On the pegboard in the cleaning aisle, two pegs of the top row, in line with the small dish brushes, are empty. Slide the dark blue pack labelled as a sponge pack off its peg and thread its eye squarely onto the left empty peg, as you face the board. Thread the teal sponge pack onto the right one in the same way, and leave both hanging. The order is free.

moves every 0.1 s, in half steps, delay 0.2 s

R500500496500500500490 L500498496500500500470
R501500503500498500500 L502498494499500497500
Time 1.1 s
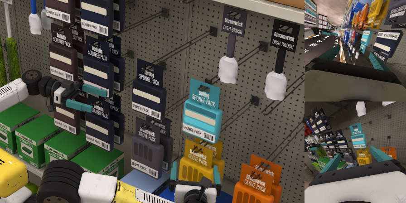C529 R537725557508507599600503492110e449691491 L459725649593507464536502593110e337742612

R506500511500496500500 L507500494496502494500
R513504527500492500500 L517502490490504487500
R520508545503486499500 L525502487486506481500
R526510563503480499500 L528502484484506476500
R531510576501478498500 L531502483480508474500
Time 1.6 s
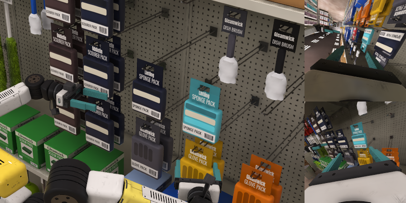C529 R539726562503507600600503496100e453691491 L462726648592498462538504592080e336745615

R532512580501476498500 L532502481480508474500
R533512581503476499500 L533504483481506473500
R533512581502476501500 L531504483481506473500
R533512581502476501500 L530504484481508473500e533604557
R534512579503476499500 L528502484481508473500e543610557
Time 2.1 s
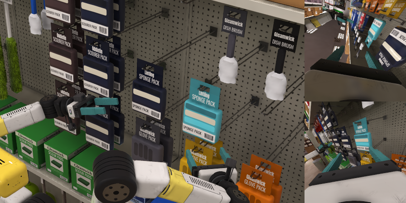C529 R549730587479506597598502521100e486690501 L472727644584466459547510588080e339771631

R536512580503476499500 L528502484481508473500e552612552
R534512579503476499500 L528502486480508474500e561614547
R533512581503476499500 L530504486480508474500e572616541
R533510577503478499500 L528504486481508473500
R530510569501480498500 L528506486481506473500
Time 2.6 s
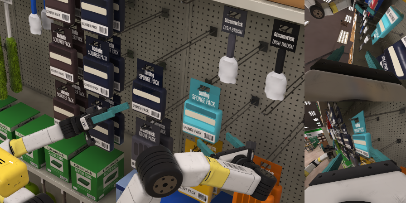C529 R559734610456506589590501544100e513699518 L480728641569438462557513581080e354802644

R524508558501482498500 L526506485482506475500
R520508545502486501500 L522504490484506480500
R515504532502490501500 L515502491489504485500e554546505
R508500518 L509500493493504491500e531518504
R503498508502498501500 L504500495498502495500e516506504
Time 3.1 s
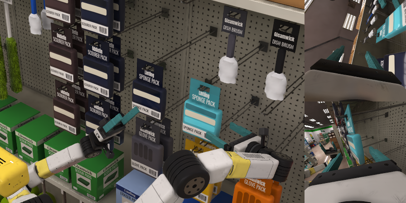C529 R566736626442506581581500559100e529712531 L487730639552420470564513576080e375827648

hold
R501500498500500500500 L499498497500500500500
hold
hold
hold
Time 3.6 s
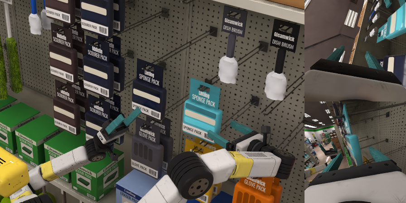C529 R566736627441505580580500559100e530714532 L488730638550419471565513575080e377828648

hold
R497498497 L497498497
hold
R497498497
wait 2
R492500503500498500478
R485500511500496500500
R474500522500492500500
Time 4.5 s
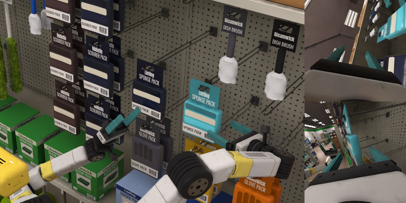C529 R566736627441505580580500559100e530714533 L487730638550419470565513575080e377828648

R464500529500490500500
R461502531500490500500
R467502527500492500500
R477502519500494500500
R485500511
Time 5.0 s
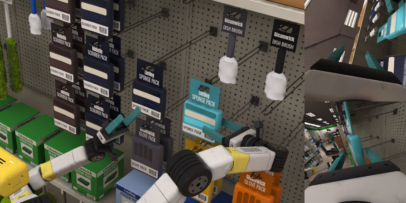C529 R558737634434505575575500566078e529715537 L487730638550419471565513575080e377828648

R492498503
hold
hold
R500500496500500500460
R499500497500500500460
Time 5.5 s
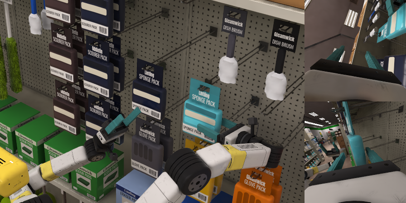C529 R555737637433505574574500567078e529715538 L487730638550419471565513575080e377828648

R499498497500500500460
hold
hold
R499498497500500500460
R499498497500500500479
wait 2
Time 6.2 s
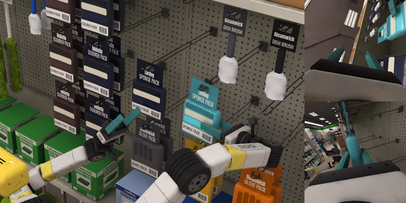C529 R555737637433505574574500567039e529715538 L487730638550419470565513575080e377828648

hold
hold
hold
hold
hold
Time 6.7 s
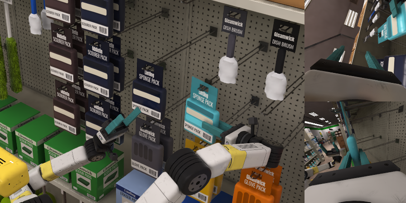C529 R555737637433505574574500567029e529715538 L487730638550419470565513575080e377828648

R497492492503500499496 L502502494497502497500
R492484488 L508508492495502491500e526520500
R485484479500500500500 L515514491491504485500e541530500
R476490468 L519520491486504481500e556542495
R472492462 L522524488483506478500e568548492
R471492460 L525528487484508476500e573546491
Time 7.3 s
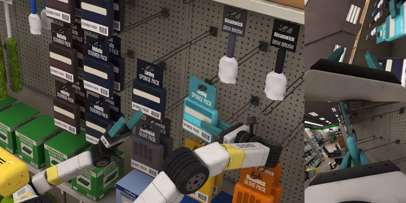C529 R553735634433505574574500567029e527713536 L490732637543413474567511573080e382832648

R467488458500498500500 L526528489484508476500e574534494
R464484457 L526528489482506475500e569516501
R456480460503500503500 L524530488480506474500e567502506
R449476466508502506500 L524530488482508475500e570498508
R438468478515504511500 L524528490483506478500e572498504
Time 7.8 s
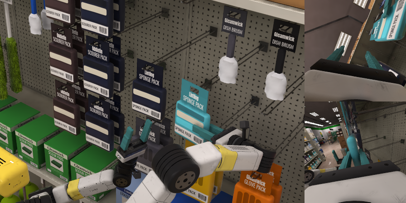C529 R543731622433504574574500567029e517703526 L498741634518402489574507566080e404842647

R425460488519504517500 L524526490483506478500e571496501
R418456494521504517500 L518516492486506481500e566490503
R422458494521506517500 L514506493489504485500e553482507
R433464494519506517500 L509490495492502488500e542478509
R448472496514504512500 L505478498494502493500e530476510
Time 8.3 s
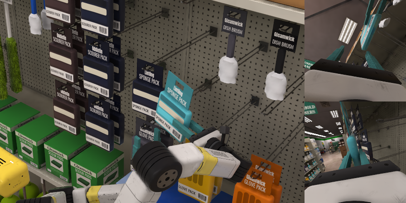C529 R524721619438482577578500563029e503695518 L504747633499400503579501562080e421839648

R465480496510502506500 L501476498497502497500e517476511
R477486497507500505500 L498480499e507476514
R488494497 L498488499e503484508
Le501494503
hold
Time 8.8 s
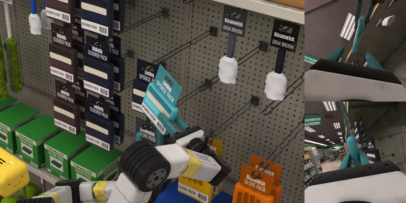C529 R515717619442471576579500561029e498693515 L505743633496400505579500561080e425833651

hold
L499488497e504488506
L499474497e505470515
L497456497e506442526
L496440498498500499480e506422533
L496436498e509434525
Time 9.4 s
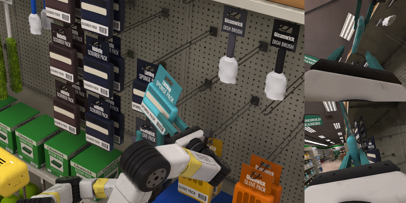C529 R515717619442471576579500561029e498693515 L505740632496400505579500561080e426830653

L496440498500500500500
L497446501
L497450501
L496464500
L496478498
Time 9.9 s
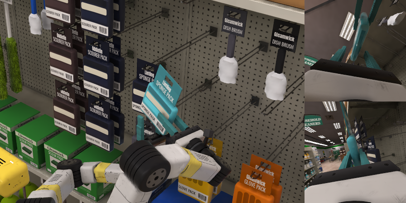C529 R515717619442471576579500561029e498693515 L504723633496400505579500561060e428813659

L498488499
L499496497
hold
L499500497500500500464
hold
hold
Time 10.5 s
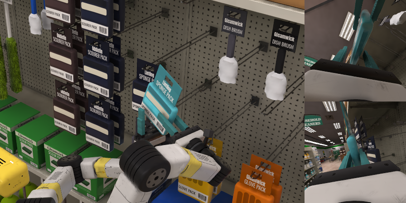C529 R515717619442471576579500561029e498693515 L504719633496400506579500561060e428811659

hold
hold
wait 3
R498498499500502500527
hold
hold
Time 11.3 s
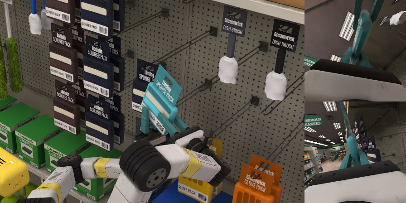C529 R515717619441471576579500561028e498693515 L504719633496400506579500561028e428812659

L497498497
hold
hold
hold
hold
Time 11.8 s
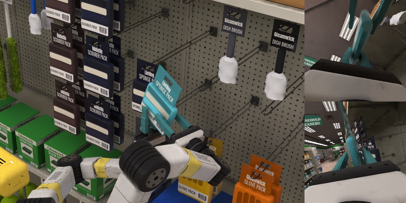C529 R515717619442471576579500561055e498693515 L504719633496400506579500561028e428811659

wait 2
R505502487500500500530
R517508475
R532514455
R542518441 L499496497
R543506442503502499500 L499488497498498499500
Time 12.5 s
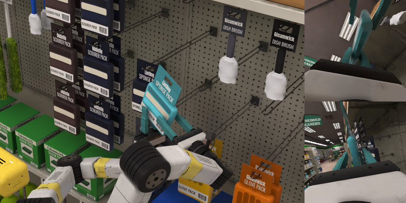C529 R519719614442471576580500561055e499693514 L504719633496400506579500561029e428811659

R541488454503504499500 L499474497495496496500
R536460470502508501500 L499452497492492492500
R531434483502512501500 L499430497489490489500
R527414492504516502500 L497412497488488486500
R528400496504520502500 L499402497486486486500
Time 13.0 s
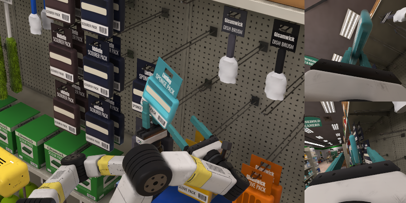C529 R530712603447470579583500555085e498693510 L504709633490401510576499565029e436807659

R529396499504520502500 L499398497485484485500
R529396499506520502500 L500400496485486485500
R529398499505520504500 L504406502486486488500
R527402498503518503500 L509414510488488488500
R522418498504516502500 L520430526491490490500
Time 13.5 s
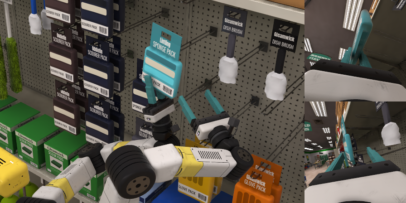C529 R539684603463466586592500540085e487690505 L505682633475406521566499575029e455791654

R516436498504512502500 L531448539492494492500
R510456498504508502500 L533466546494496498500
R505472498502506501500 L530480543
L523492533
R496496498 L514496519500500500500
